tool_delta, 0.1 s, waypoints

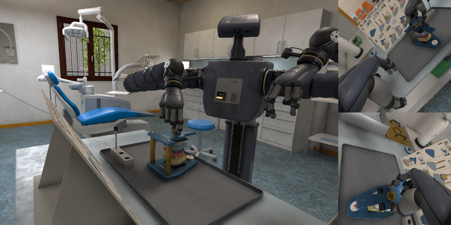R 30 187 655, 0 100 -1, -3 -1 -100, 14, tips 7 26 125, 25 66 126, 7 45 69, -10 41 63, -22 41 56. L 320 103 567, 0 100 0, 93 0 36, 68, tips 15 -5 125, 24 -88 125, 6 -88 126, -10 -40 66, -22 -39 59. Camera 330, 1 20 98, 100 -3 0

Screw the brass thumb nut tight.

R500500500502500501486t505521497i498478495m500500499r500500499l500500500 L501500500500501499501t500500500i500500500m500499500r500500500l500500499
